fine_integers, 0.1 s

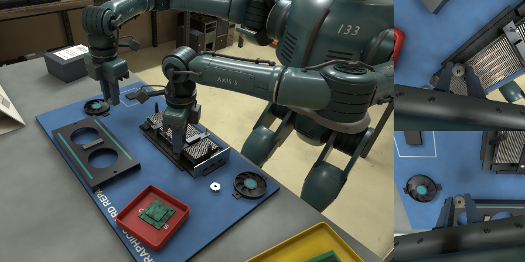R 507 -348 98, 0 1 -100, -17 99 1, 21. L 466 -117 66, 0 0 -100, -85 -53 0, 27. Base. Camera 833 283 544, -57 -53 -63, -71 70 5
50658,-34810,9847,2655,-31272,-106,2088,46573,-11662,6608,-27424,15259,-10,2650,0,0,0

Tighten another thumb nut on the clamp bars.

50656,-34809,9855,2654,-31271,-104,0,46609,-11626,6808,-28921,12183,-4,3450,5,3,1
